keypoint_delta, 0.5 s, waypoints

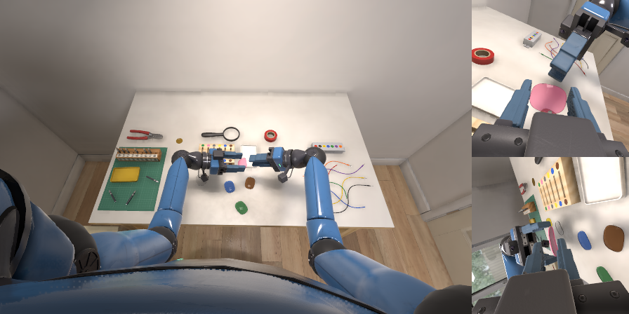R 71 730 429, -86 46 22, 45 89 -10, 22. L 18 742 431, 96 25 11, 15 -16 -98, 55. Camera 1667, 0 85 52, 100 0 0

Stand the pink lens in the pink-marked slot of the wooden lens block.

R500500500500499500500499500 L500501500499499504501497495
